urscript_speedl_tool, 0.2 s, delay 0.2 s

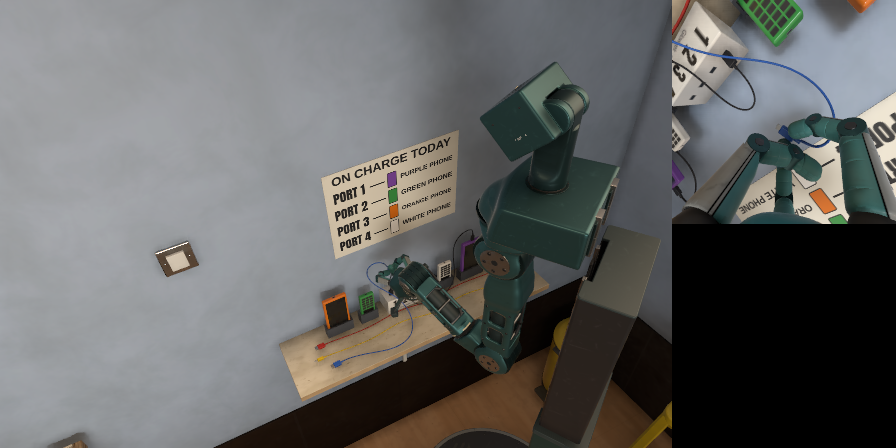R 32 1073 1013, -36 41 84, -42 -87 24, 23, tips 0 30 106, 12 7 137, -13 8 137. Base. Camera 1285, -8 65 76, 99 12 0

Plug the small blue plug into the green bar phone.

speedl(in_tool([0.124, -0.070, 0.088, 0.01, -0.04, 0.44]), a=5)
rq_move(242)
set_thumb([0.000, 0.000, 0.000])
set_index([0.000, 0.000, 0.000])
set_middle([0.000, 0.000, 0.000])
set_base([0.000, 0.000, 0.00])
